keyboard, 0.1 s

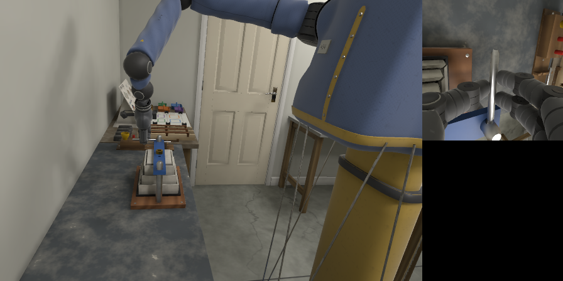R -251 392 1093, -8 87 49, -17 -49 85, 5, tips 0 -14 176, 15 13 178, -15 13 178. Camera 551, 3 33 94, 100 -9 0

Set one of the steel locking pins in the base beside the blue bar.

> d3 x5
